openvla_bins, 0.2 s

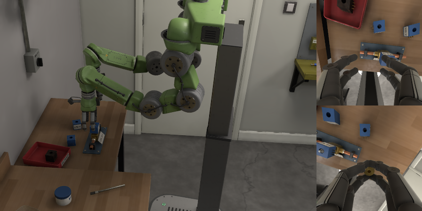R -318 -36 1948, -3 85 53, -36 -51 79, 0, tips 18 -4 145, 18 4 145, -18 6 147, -18 -5 147. L -314 84 1768, -4 84 54, -4 -54 84, 56, tips 18 36 146, 18 -36 147, -18 -36 146, -18 36 146. Base. Camera 1164, 4 -85 -53

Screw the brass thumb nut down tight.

131 146 102 130 105 113 0 128 129 128 128 127 127 128 126 127 128 130 127 123 144 98 128 117 120 113 128 128 128 128 128 128 128 128 128 128 128 128 128 128 128
